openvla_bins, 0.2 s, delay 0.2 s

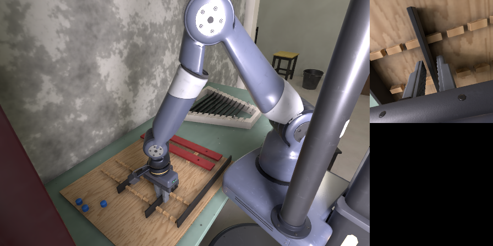R -75 244 712, 2 85 53, -80 -30 52, 20. Base. Camera 615, -3 -85 -53

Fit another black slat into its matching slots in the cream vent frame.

128 128 129 128 128 128 0 128 128 128
